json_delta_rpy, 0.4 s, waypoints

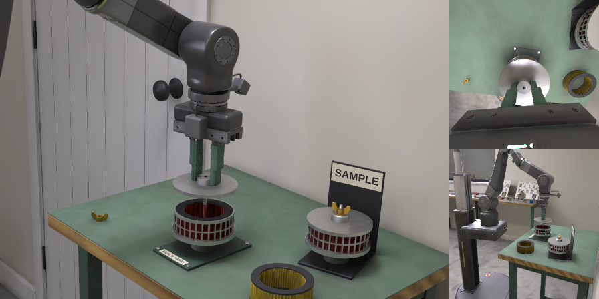R 506 -174 141, 0 0 -100, 0 -100 0, 29. Base. Camera -449 -836 577, 79 52 -32, 56 -83 4

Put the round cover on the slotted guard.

{"arm": {"position": {"x": 0.2, "y": 0.1, "z": -15.4}, "rotation": {"roll": 0.1, "pitch": -0.1, "yaw": 0.0}, "grip": 0.17}, "base": {"forward": -0.2, "left": -0.1, "turn_left": 0.0}}
